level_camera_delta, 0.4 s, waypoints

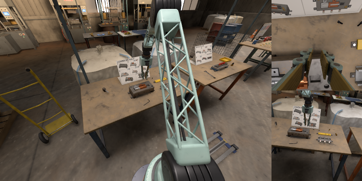R 104 643 962, -1 100 -1, 97 1 24, 24. Base. Camera 775, 0 67 75, 100 0 0

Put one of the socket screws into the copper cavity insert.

R509504541501564499500
